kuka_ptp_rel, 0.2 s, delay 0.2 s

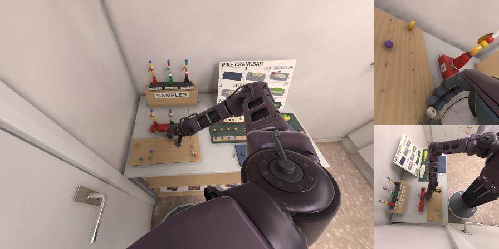R joints 65 53 -113 99 16 -30 76, 465 -191 21, 0 0 -100, 94 35 0, 19, tips 13 23 105, 20 55 105, 5 55 105, -8 34 55, -18 33 50. Torso joints 807. Base. Head -34 54. Camera 112 -44 668, 49 -33 -81, -56 -83 0

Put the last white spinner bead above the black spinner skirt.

GRIP(14.3)
SET_thumb({thumb_x 0.4, thumb_y 4.8, thumb_z -0.1})
SET_index({index_x 0.0, index_y -5.0, index_z 0.0})
SET_middle({middle_x 1.0, middle_y -3.6, middle_z 1.0})
